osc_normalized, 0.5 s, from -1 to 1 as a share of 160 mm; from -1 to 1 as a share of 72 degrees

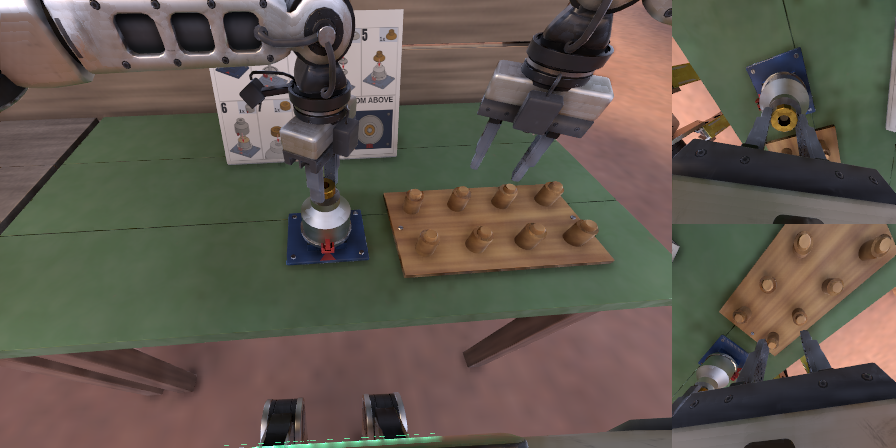R 406 -249 177, 0 0 -100, -50 -87 0, 45. L 418 1 137, 0 0 -100, 87 -50 0, 34. Base. Head -3 52. Camera 115 -3 421, 62 -3 -78, -4 -100 0

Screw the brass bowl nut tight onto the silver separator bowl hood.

[0.000, 0.000, 0.000, 0.000, 0.000, 0.000, 0.17, 0.009, 0.000, -0.002, 0.003, -0.004, -0.822, 0.56, 0.000, 0.000, 0.000, 0.000, 0.000]
